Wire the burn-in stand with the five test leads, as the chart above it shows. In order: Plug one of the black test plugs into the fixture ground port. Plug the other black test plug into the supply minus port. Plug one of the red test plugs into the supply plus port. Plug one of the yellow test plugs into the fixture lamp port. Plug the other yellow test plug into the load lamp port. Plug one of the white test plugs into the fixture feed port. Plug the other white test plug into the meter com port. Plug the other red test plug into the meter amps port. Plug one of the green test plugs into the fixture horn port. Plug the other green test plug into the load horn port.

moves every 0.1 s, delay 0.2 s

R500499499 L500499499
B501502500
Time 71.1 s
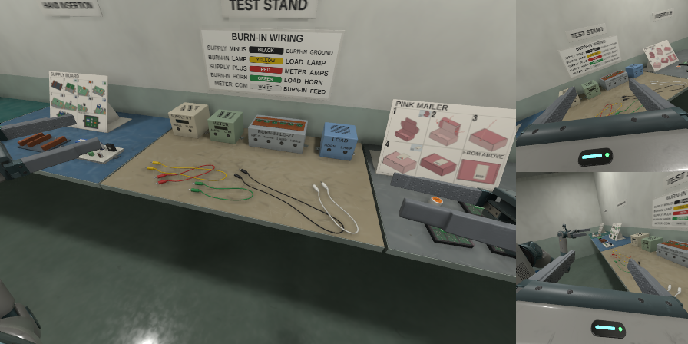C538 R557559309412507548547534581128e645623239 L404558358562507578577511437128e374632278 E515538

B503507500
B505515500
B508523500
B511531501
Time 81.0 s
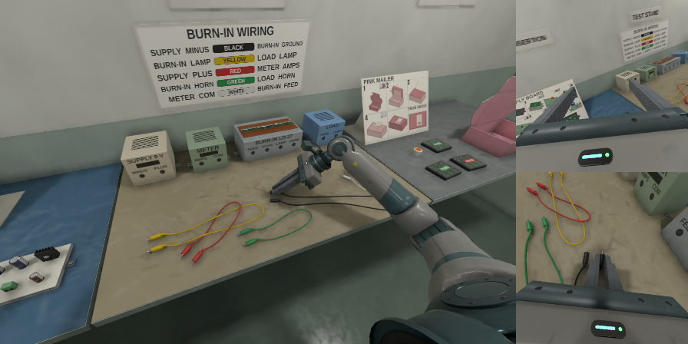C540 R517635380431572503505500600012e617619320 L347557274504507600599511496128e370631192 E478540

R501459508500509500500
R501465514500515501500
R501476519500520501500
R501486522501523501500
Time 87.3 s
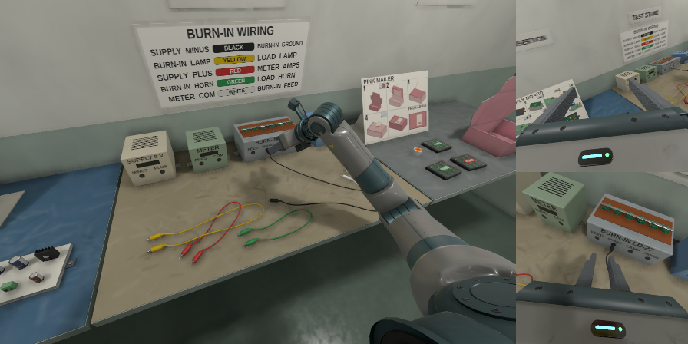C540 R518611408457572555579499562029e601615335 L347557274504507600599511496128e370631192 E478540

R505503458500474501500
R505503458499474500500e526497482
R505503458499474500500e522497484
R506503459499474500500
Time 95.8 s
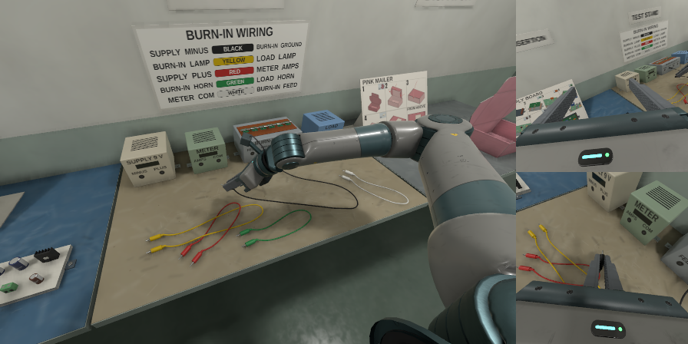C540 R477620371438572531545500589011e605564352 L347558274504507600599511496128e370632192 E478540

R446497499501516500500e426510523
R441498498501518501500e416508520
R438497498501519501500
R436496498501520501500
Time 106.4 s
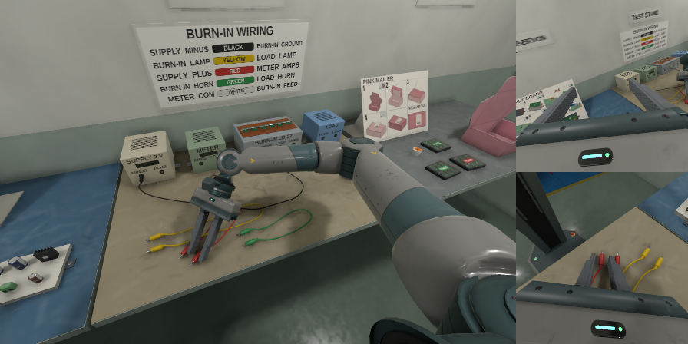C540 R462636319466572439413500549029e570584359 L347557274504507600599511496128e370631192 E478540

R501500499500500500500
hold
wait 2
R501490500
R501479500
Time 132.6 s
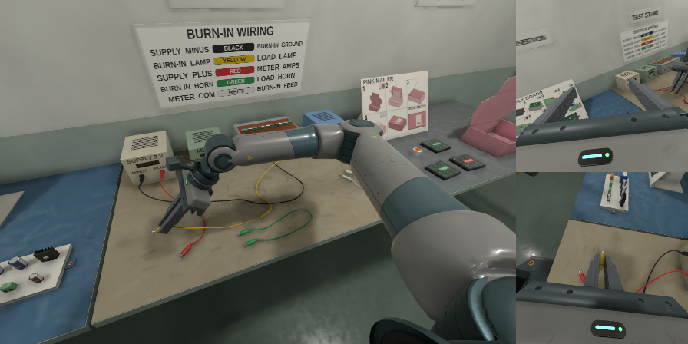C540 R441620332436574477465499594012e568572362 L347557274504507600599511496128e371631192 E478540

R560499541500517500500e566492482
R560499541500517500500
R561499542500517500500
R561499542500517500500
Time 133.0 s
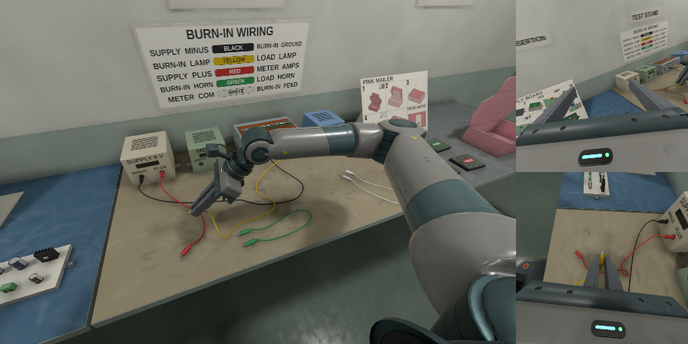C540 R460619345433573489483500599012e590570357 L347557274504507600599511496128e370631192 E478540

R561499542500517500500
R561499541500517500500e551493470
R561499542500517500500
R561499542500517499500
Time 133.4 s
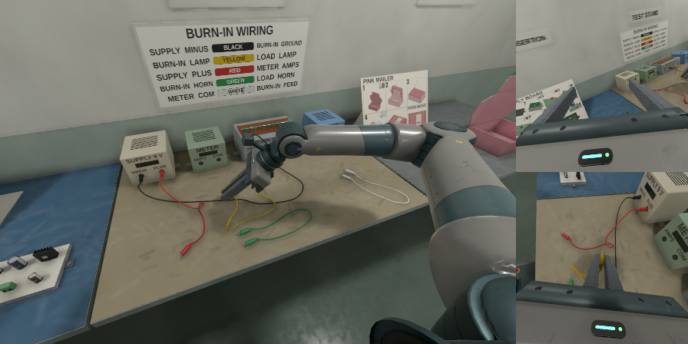C540 R479618359432573501502500600012e610568349 L347557274504507600599511496128e370631192 E478540

R562500542500517499500
R562499542500518499500
R562499542501518500500
R562499541501518500500
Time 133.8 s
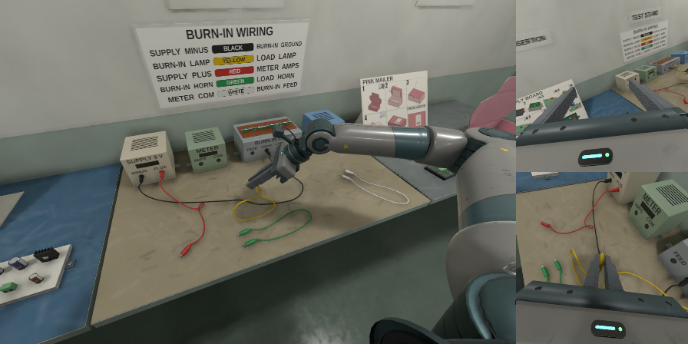C540 R499619373434573514521501598012e625567339 L347557274504507600599511496128e370632192 E478540

R562499541501517500500
R562499541500517500500e523493475
R562498541500517500500e521490477
R562499541500517500500
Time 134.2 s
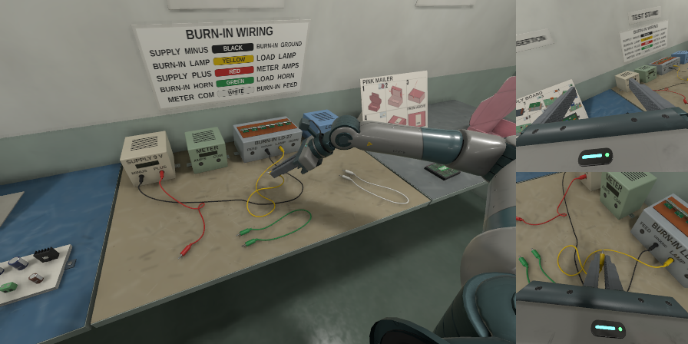C540 R519619387438573527540500592012e636565328 L347557274504507600599511496128e370631192 E478540

R562498541500518500500
R562498541500518500500
R563498541500518499500
R563499541501517499500
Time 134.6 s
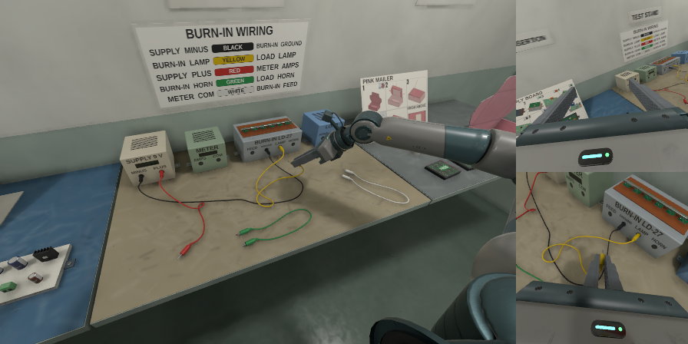C540 R539618401444573538557501582012e642562321 L347557274504507600599511496128e370631192 E478540

R563499541501517499500
R563499540501517500500
R563499540500518500500
R563499540500518500500
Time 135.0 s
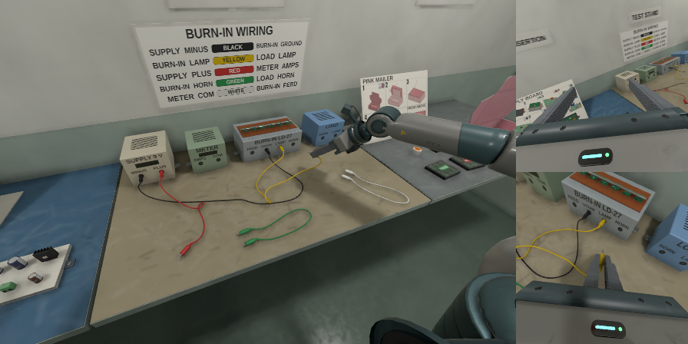C540 R559618414452574548571500570012e645562317 L346557274504507600599511496128e369631192 E478540

R563499540500518499500
R561499540501517499500
R558501540501516499500e493500511
R553504541501515500500e490501514
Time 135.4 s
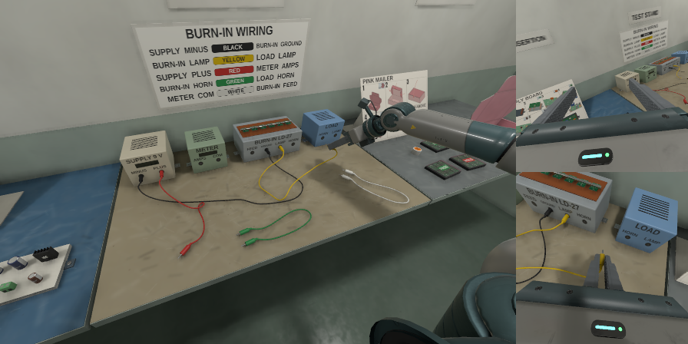C540 R579618428462574556584501555012e646562316 L346557274504507600599511496128e369631192 E478540

R541510541501513500500e485504520
R528515540500510499500e480507525
R513519535500507499500
R501518530
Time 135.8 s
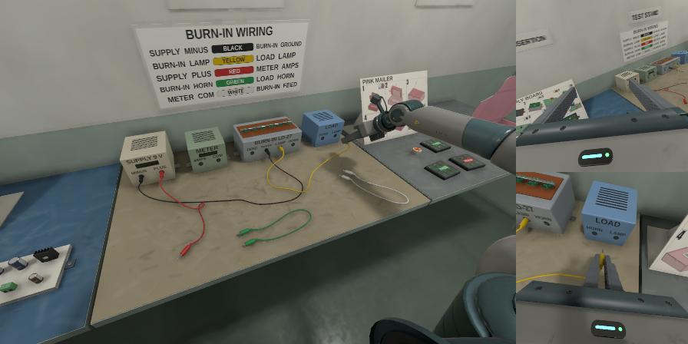C540 R597620441472574562592501540012e643563319 L346557274504507600599511496128e370631192 E478540

R495513523
R493507516
R496502509
R497500504
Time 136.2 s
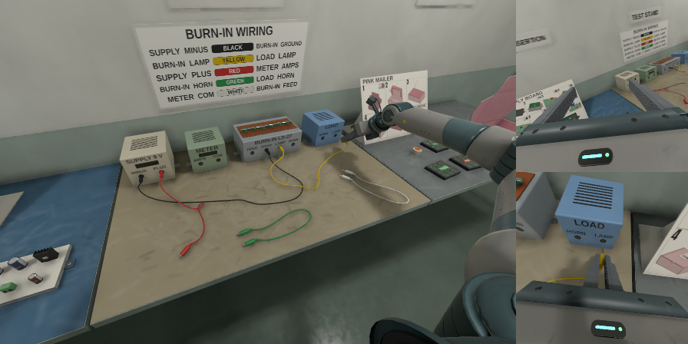C540 R600626452476574563594501535012e636565327 L346557274504507600599511496128e370631192 E478540

R499499501
hold
hold
hold
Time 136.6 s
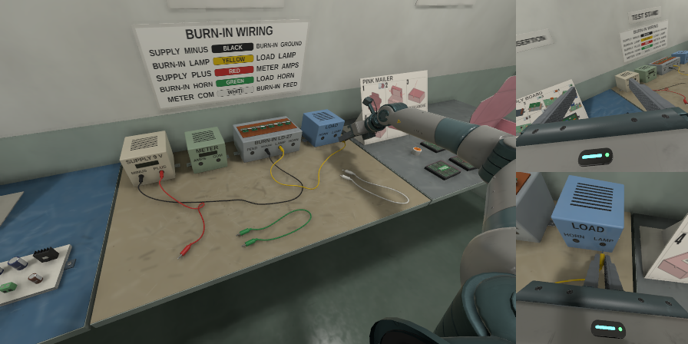C540 R599627454477574563594500534012e634566330 L347557274504507600599512496128e370631192 E478540

hold
hold
hold
R499498499
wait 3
R497499503
R495499507
R494499510
R494499511501500500500
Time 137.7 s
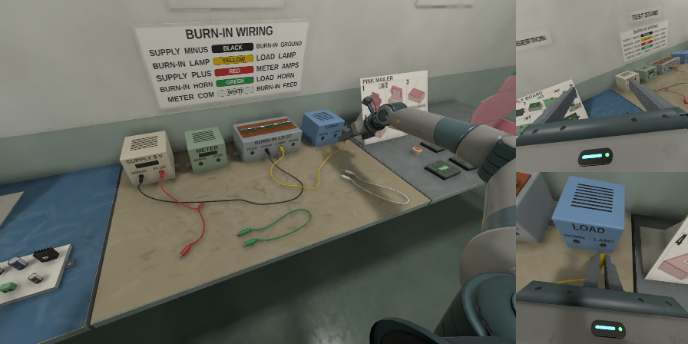C540 R598627455477574563594500534012e634566330 L347557274504507600599512496128e370631192 E478540

R495499511
R495499512
R494499513
R494499513
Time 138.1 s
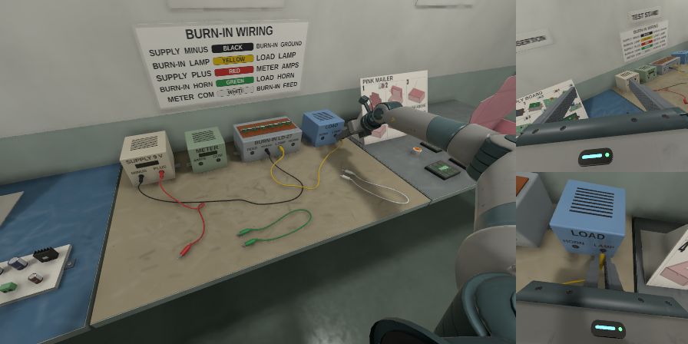C540 R596627459477574564594500534012e631567333 L347557274504507600599511496128e370631192 E478540

R495499511
R496499509
R498499504
R499498500
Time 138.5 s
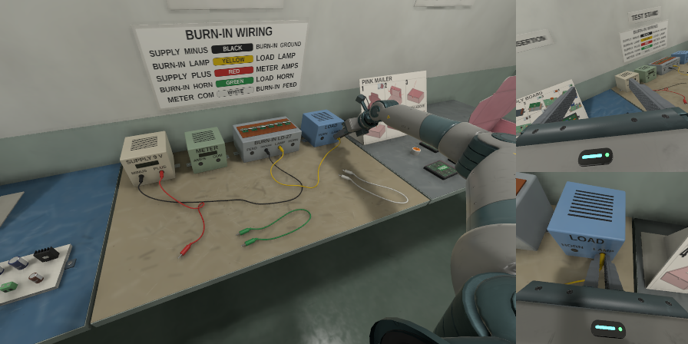C540 R595627462477574563594500535012e627568337 L346557274504507600599511496128e370631192 E478540

R500498498
R500498497
hold
hold
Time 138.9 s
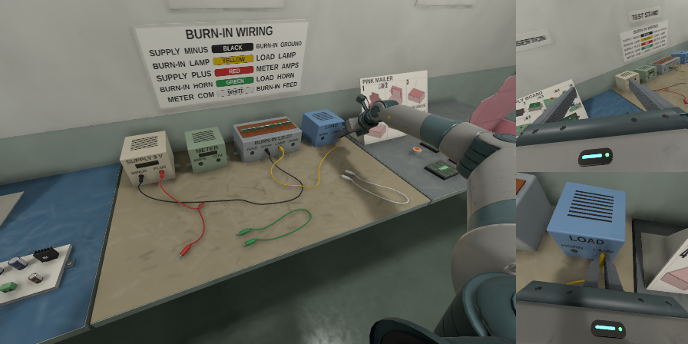C540 R595627461477574563594500534012e628568336 L346557274504507600599511496128e370631192 E478540

hold
R499497498500500500517
hold
R500498498
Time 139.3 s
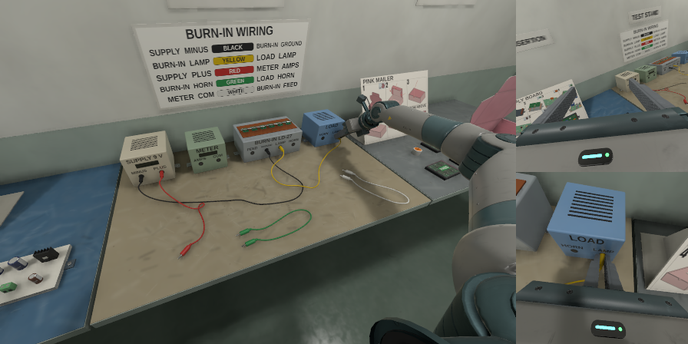C540 R596627461477573564594500534014e628568335 L347557274504507600599512496128e370631192 E478540

hold
R501498498
R502491495
R503482490
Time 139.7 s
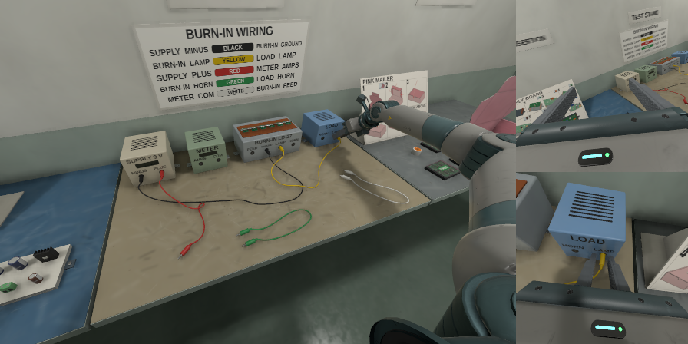C540 R595627461477574564594500534029e629567335 L347557274504507600599512496128e370631192 E478540

R505472484500499500500
R506466477500498500500
R507465466500494501500
R506468456501490501500
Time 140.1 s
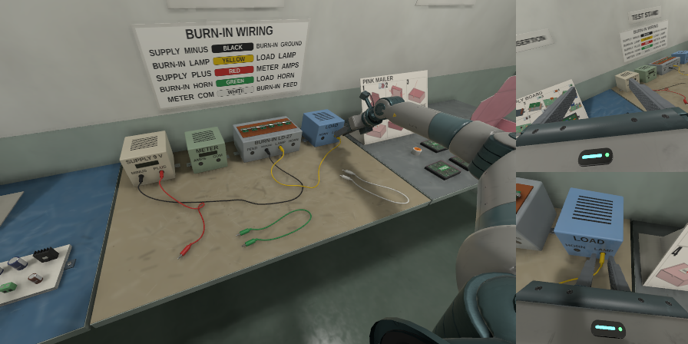C540 R597622458477574564594500535029e631566333 L347557274504507600599511496128e370631192 E478540

R505479444501485501500
R503489437501481501500
R502498433501478501500
R501503432501476501500
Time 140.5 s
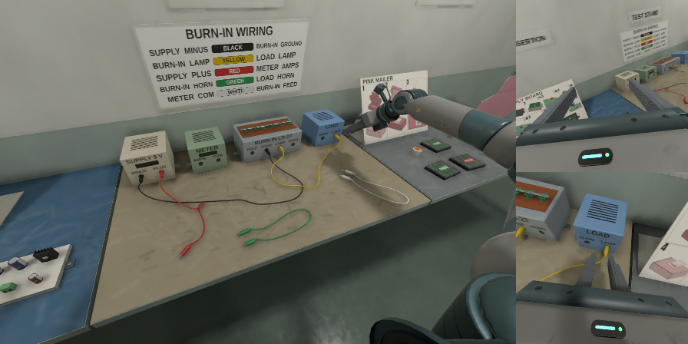C540 R599612444470573562590500545029e641562322 L347557274504507600599511496128e370631192 E478540

R500506433501476502500
R500507436500477502500
R500510441500479502500
R500513448500481501500
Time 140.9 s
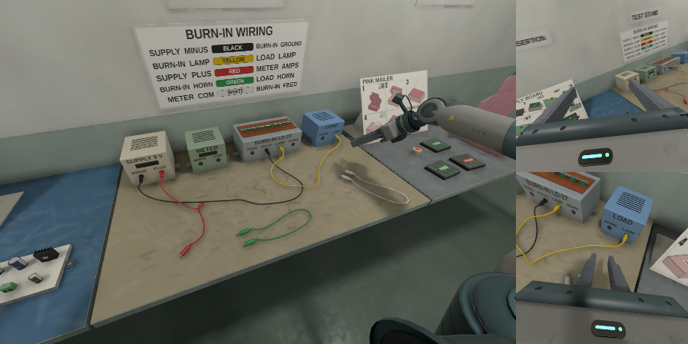C540 R599614422455572553576499565029e651559307 L346557274504507600599511496128e370631192 E478540

R500517461500486501500
R500521474500490501500
R500520486
R500516493
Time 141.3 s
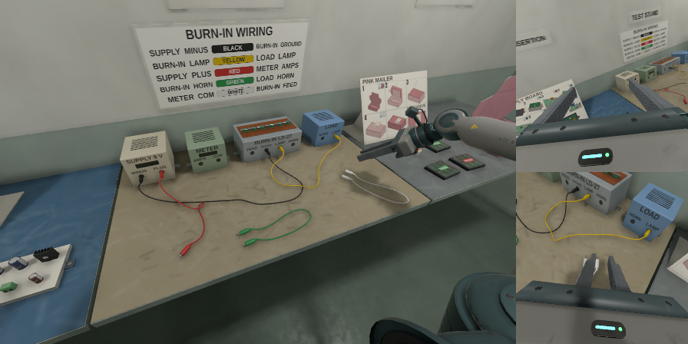C540 R599618407445571543562500579029e656557297 L346557274504507600599512496128e370631192 E478540

R501510497
hold
hold
R500499499
